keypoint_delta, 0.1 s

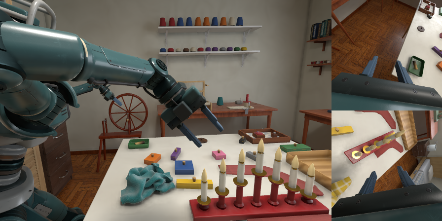R 105 153 424, 66 75 -5, 74 -65 -14, 58. L -343 194 1256, 66 71 24, 32 2 -95, 50. Base. Camera 1206, -1 20 98, 100 3 0

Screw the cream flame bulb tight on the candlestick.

R496501498502498501501497503 L500500500 B500500500
